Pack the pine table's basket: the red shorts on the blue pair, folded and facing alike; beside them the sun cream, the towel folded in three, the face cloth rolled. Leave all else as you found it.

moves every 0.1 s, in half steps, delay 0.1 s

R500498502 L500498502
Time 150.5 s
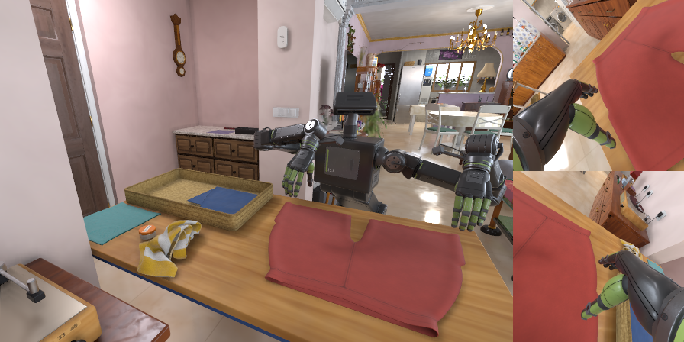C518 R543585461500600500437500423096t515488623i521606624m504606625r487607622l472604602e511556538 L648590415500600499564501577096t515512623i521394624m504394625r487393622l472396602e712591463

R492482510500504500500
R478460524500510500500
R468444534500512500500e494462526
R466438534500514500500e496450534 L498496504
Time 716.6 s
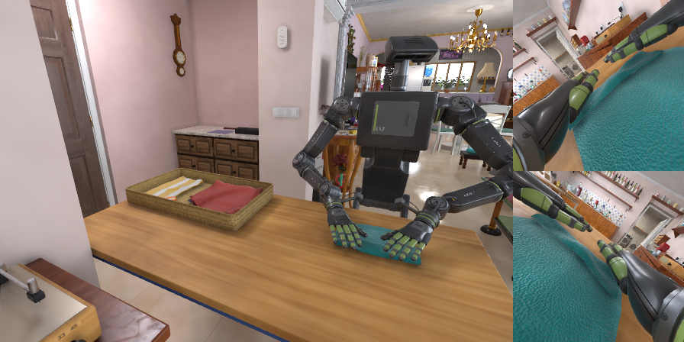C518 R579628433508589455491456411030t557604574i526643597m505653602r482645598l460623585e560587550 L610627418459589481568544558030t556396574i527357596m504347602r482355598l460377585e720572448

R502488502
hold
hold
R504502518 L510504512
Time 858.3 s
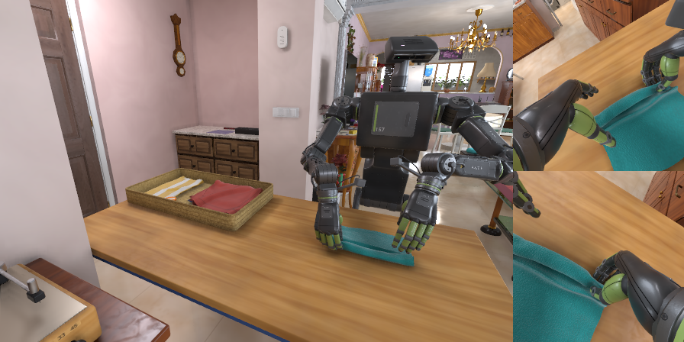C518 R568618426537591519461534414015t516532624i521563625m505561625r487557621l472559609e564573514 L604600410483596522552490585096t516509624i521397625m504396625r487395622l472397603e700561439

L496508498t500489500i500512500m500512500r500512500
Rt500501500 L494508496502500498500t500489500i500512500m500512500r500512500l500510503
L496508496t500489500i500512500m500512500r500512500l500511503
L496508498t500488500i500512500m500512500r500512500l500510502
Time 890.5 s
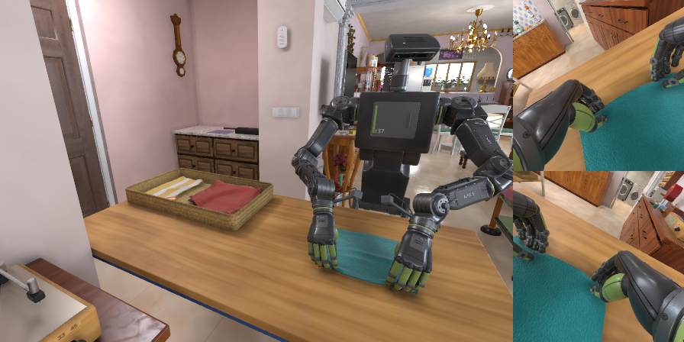C518 R556619402520596480458490410006t515535625i521556626m504558626r487559621l472560609e554575511 L588619386474596507550507586010t516466624i521441625m504440625r487442622l472439609e685564431

R504498508488500506500t500507499i500492498m500494499r500495500l501495500 L504498508488500506500t499496500i500505500m500505500r500505500l500505500
R504498508486500508500t500509499m500493499r500495500l500495500 L504498506486500508500t499496500i500505500m500505500r500505500l500505500
R504500508484500508500t500506499i499497499m500496499r500494500l500494500 L506500506486500508500t500496500i500506499m500505500r500505500l500505500
R504500506488500506500t500510497i499495498r500494500l500495500 L504500506490500506500t500494500i500507499m500505500r500505500l500505500
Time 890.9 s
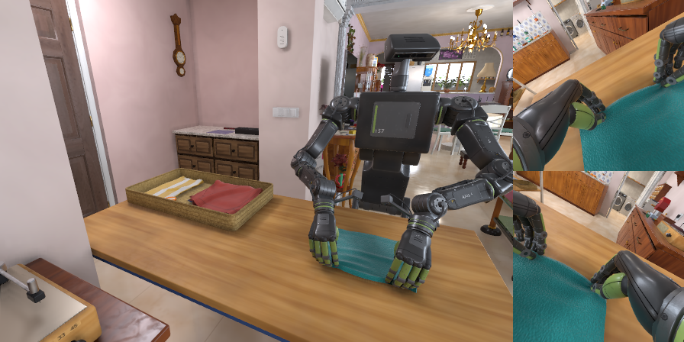C518 R557619403516595472459480411000t515538626i522550626m503552626r487553622l472554609e554578516 L589619387470595499550516585002t515462625i521446626m504446625r487448622l472445609e688567432

R502502504494500502500t501514495i498492497m501495498 L502500504494500504500t500493499i500507498m500506499l500505500
Rt501517494i499490496m501494497 Lt500493499i500502499m501504499
Ri499492497 Lt500491497i499505498m501504498
Lt501487495i499507497m501505497
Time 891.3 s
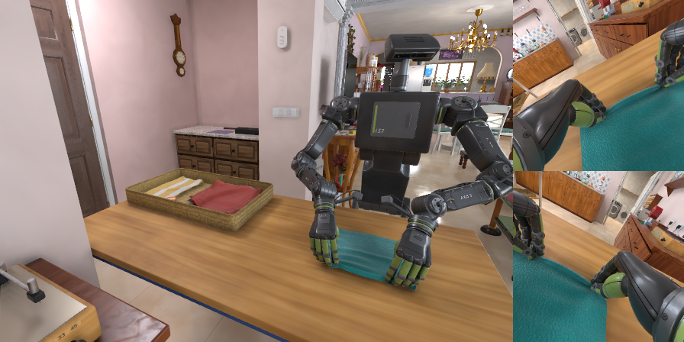C518 R557619404513593466459474412000t515538626i521548625m504551626r487548622l472549609e555580518 L589618387467594494549522584000t515461626i522448626m503448627r487452622l472451609e690569433

Lt501484494i499509497
R502498502 L502498500
R502494502 L502494500498500500500
R500492502500500502500 L502492500
R500488502498498502500 L502490502498502502500
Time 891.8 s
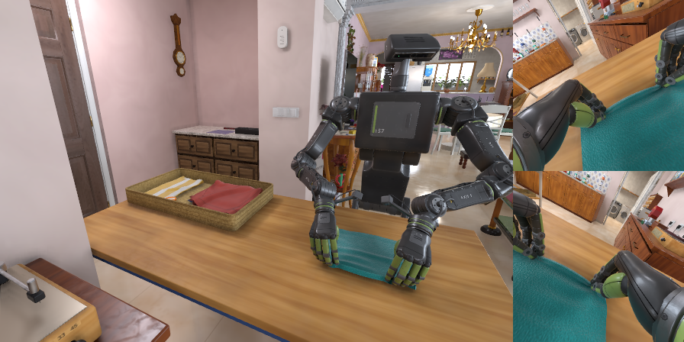C518 R557619404513593466459474412000t515539625i521547625m504552626r487547622l472549609e554580518 L589618387467594494549523584000t515460625i522449626m504448626r487453622l472451609e691569433

R500488502 L504486502496502502500
R502488502 L504488500
R502488502 L502490500
hold
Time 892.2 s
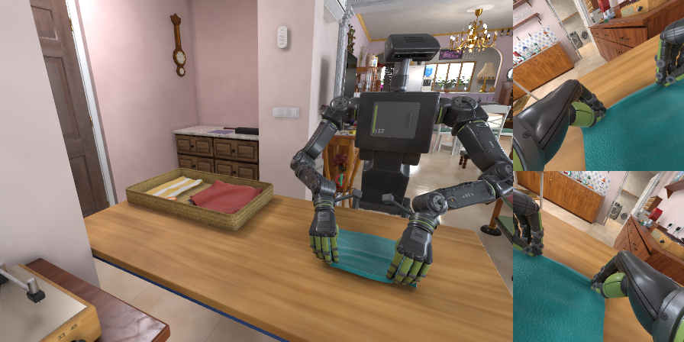C518 R557617404513593466460473412000t515539625i521547624m504552626r487547622l472549609e554580519 L589616387466594492550525583000t515458624i521450625m504448626r487453622l472451609e692569433

hold
hold
R504488506494500504500 L504488506492500504500
R506478510488500506500 L506478512486500508500
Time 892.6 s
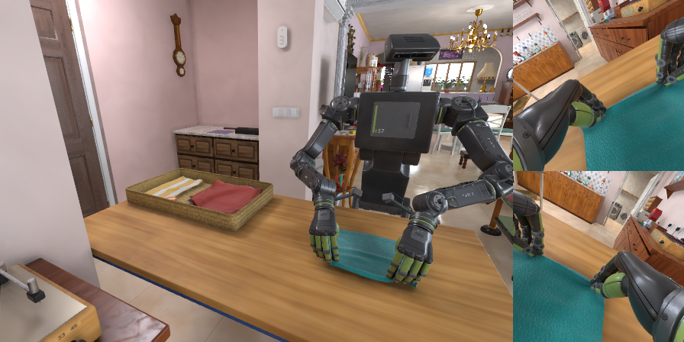C518 R557616404513593465460473412000t515539625i521547624m504552626r487547622l472549609e554580519 L589615387465593492549526583000t515458624i522450626m504448626r487453622l472451609e692569433

R506474512486500506500e498508520 L506474514484500510500e520510506
R506476512486502506500e500508520 L506474514484500510500
R508484514486502508500 L508484516486500508500
R510492518486500508500 L510492518488500508500
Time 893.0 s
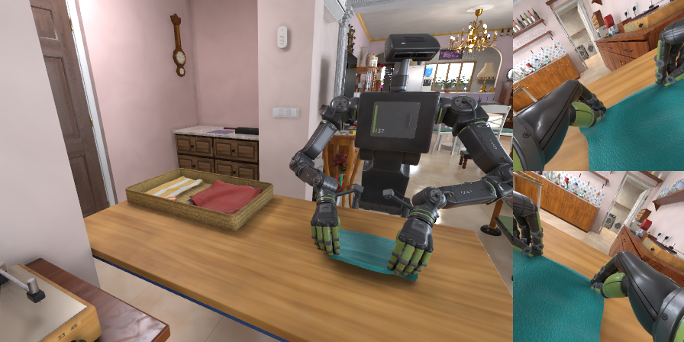C518 R558611406508589456461462416000t515539625i521547625m504552626r487547622l472549609e553582524 L590610389459589481547538579000t515458624i522450626m504448626r487453622l472451609e696571435

R512494520486498506500 L510496518486500508500
R512494520486500506500 L510494518486500508500
R510494518486500506500 L510494520486500508500
R512496518486500506500 L510496520486500508500
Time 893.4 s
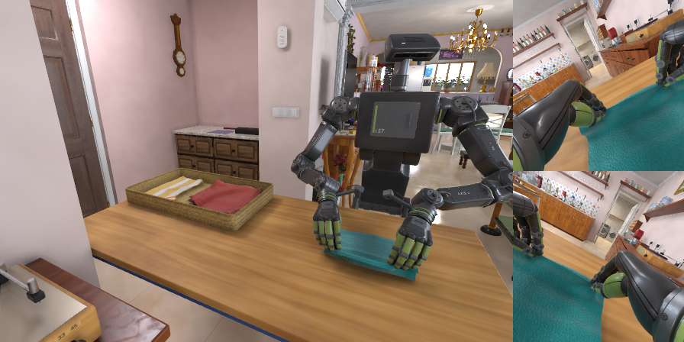C518 R560610410503585447464451421000t515540625i521547625m504552626r487547622l472549609e556586530 L592609393454584473545549575000t515458624i522450626m504448626r487453622l472451609e701576439

R510504518486500506500 L510504518488500508500
R512512518486500506500 L510512518488500508500
R510514518484500506500 L510516520486500508500
R510514520484500506500 L510516520486500508500
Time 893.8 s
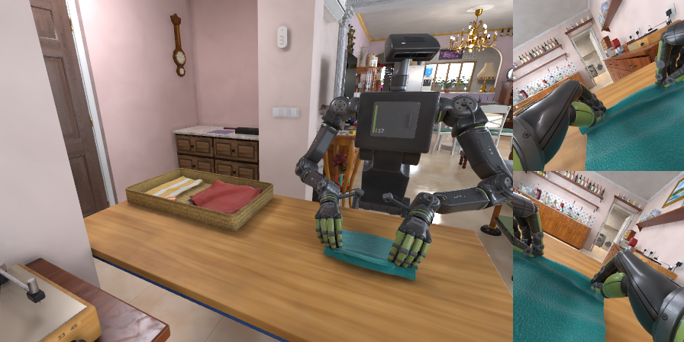C518 R562611413500579438466442426000t515540625i521547625m503552627r487547622l472549609e562591536 L594611396449578465541558570000t515458624i522450626m504448626r487453622l472451609e704582445

R510516520486500506500 L510514518486500508500
R510516518488500506500 L510514518488500508500
R506510510492500504500 L506510512492500506500
R502502504
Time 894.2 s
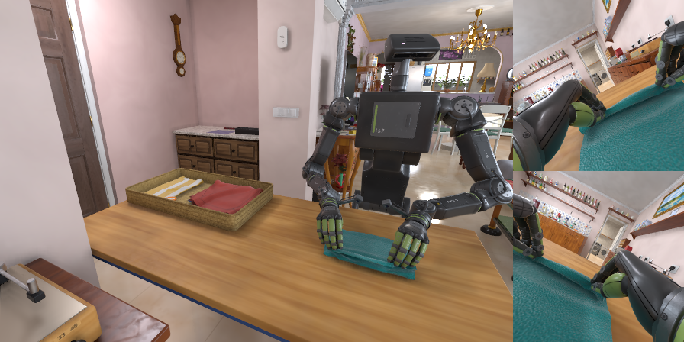C518 R564615416496572431469433432000t515540625i521547625m503552627r487547622l472549609e571597542 L596614400445572458538567564000t515458624i522450626m504448626r487453622l472451609e706588453

hold
hold
hold
R504496508 L504494508500498498500
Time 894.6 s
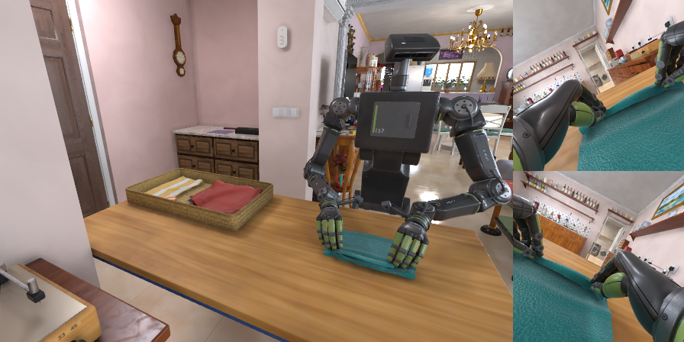C518 R563615416496572430469433433000t515540625i521547625m503552627r487547622l472549609e573597543 L596614400444571457537568564000t515458624i522450626m504448626r487453622l472451609e706589454

R508494514 L508494514
R508494518 L510496518
R508496518 L508496518502500500500e510498498
R510500518500498500500 L508498516
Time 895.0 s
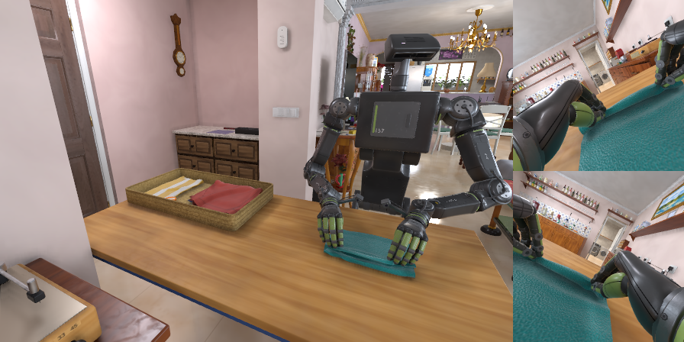C518 R565614419496572430469433433000t515540625i521547625m503552627r487547622l472549609e573598545 L597614402445572457538567564000t515458624i522450626m504448626r487453622l472451609e707589455

R510502518 L508502516
R510504518 L510508520
R508504518 L510504518
R506502512 L506502512
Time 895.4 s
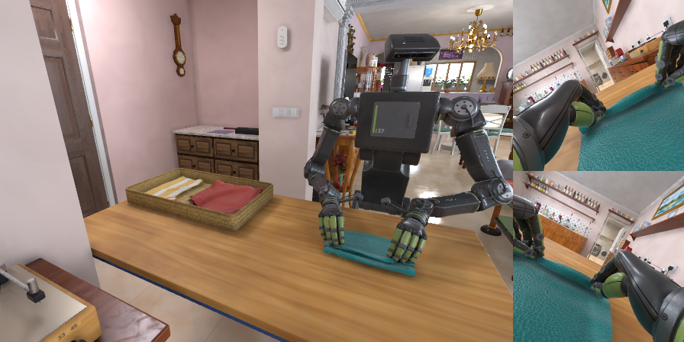C518 R567615423497572430470433432000t515540625i521547625m503552627r487547622l472549609e574598549 L599615406445572458538566565000t515458624i522450626m504448626r487453622l472451609e710590456

hold
hold
hold
hold
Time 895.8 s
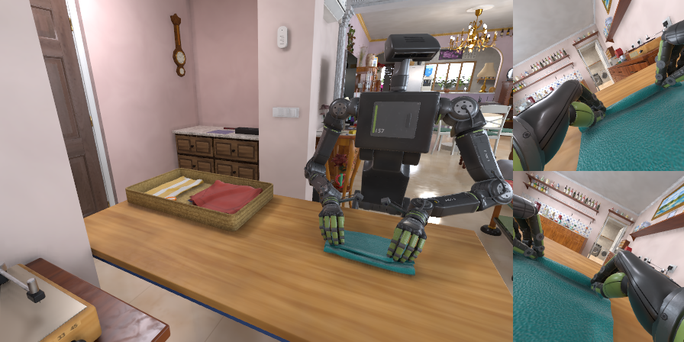C518 R567616424497572430470433432000t515540625i521547625m503552627r487547622l472549609e575599550 L599615407445572458538567565000t515458624i522450626m504448626r487453622l472451609e710590457

hold
R500496502502500500500t501513496i499496499m501497498r500502500l499502500 L502496502500500498500t501491497i499504498m500503498r500498500l500498501
R500494502504502498500t500499498i500508501m500507499r499511501l498509501 L502494502502500498500t500504499i500490502m500493499r500493500l498489502
R500494500504502498500t500486500i501520502m500521501r499521501l498520501 L502494500502502498500t500517501i501482501m500484500r499477501l499478501
R502496502504500498500t501485499i501523501m500523500r500523501l500521500 L502494500504502498500t500523500i501478500m501480500r499475500l500477500
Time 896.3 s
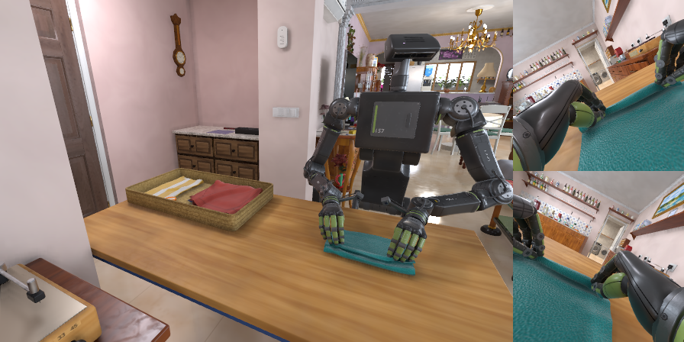C518 R567615424497573432468434431000t514539625i521550625m504555626r487553622l471554610e574598550 L600615407446573458538565565000t515458624i522445626m504444626r487448622l471445611e710590456

R502494504506500498500t500481500i499519500m500515499r501514500e476490498 L502494504504500498500t500520500i499486499m500486499r500481500l501486499
R502494506506500498500i499512498r501508499l501508499 L504494506504500496500i499492499m500492499l502493499
R502492506506500498500t500494500r501504499l501506499 L504494506506500496500t500504500r501497499l501496499
R504494506506500496500t500498500 L504494506506500496500
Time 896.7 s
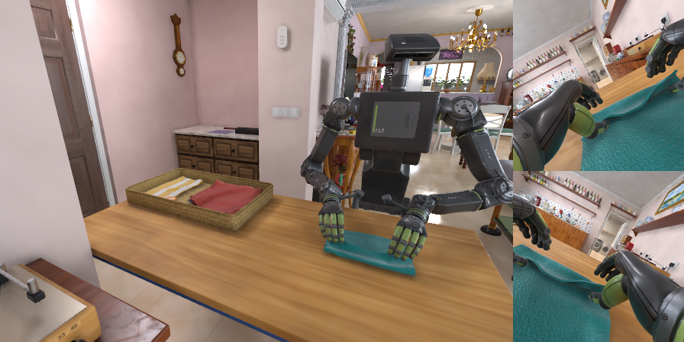C518 R567614424498576435467438429039t515520624i521573626m504574625r487572622l471573609e570597549 L600614407448576461540562567039t515480624i521427626m504427625r487426622l472426610e711589454

R504494506506500496500i500501500 L504494506504500498500
R504494508506500498500r500501500 L504494506504500498500
R504494510506500498500 L504494508506500496500
R504496510506500496500 L506496510508500496500
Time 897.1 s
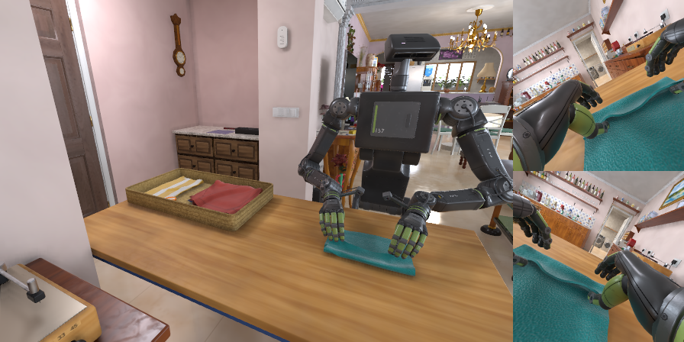C518 R568614426500579438466442426040t515519624i521575625m504574625r488575622l472577609e567595549 L601613409449578464541559569040t515481624i521426626m504426625r488425621l472423609e712587453

R504498510508500496500 L508498512508500496500
R506498512508500496500 L508498512508500496500
R506498512508500496500 L506498510508500494500
R506500512508500498500 L506498510508500496500
